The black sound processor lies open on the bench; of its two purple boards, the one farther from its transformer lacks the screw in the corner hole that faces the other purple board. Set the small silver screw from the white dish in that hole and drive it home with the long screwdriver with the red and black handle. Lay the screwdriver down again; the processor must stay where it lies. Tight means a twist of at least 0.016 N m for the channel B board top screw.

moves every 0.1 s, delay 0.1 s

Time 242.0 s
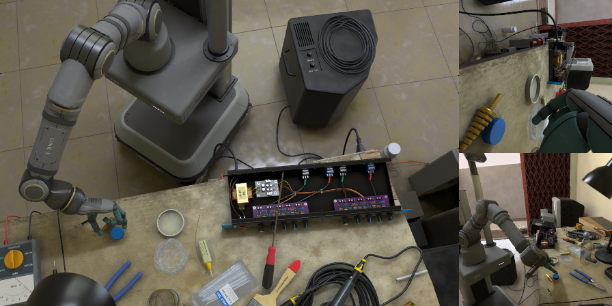C572 R428766291518577438596500528030t513510604i513568605m506536562e429688368

R499519499503491501500
R499521498502490501500
R499521499502492501500
R499518499
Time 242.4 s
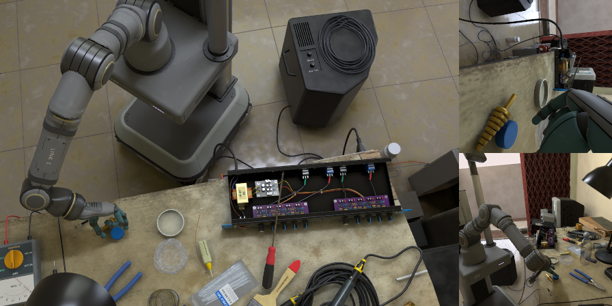C572 R428772291523578442593500537030t513510604i513568605m506536562e428693365

R499515500
R500512500
R500508501
hold
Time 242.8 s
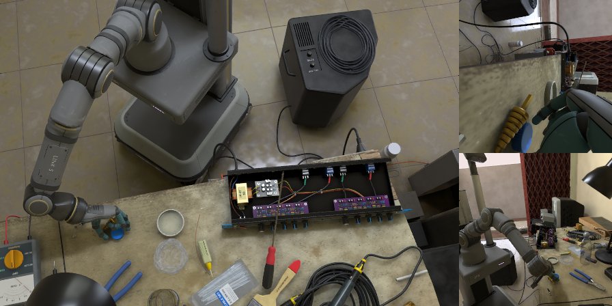C572 R428777290524579444592500540030t513510604i513568605m506536562e427698362

hold
R499500500
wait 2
Rt500506500i500495500
hold
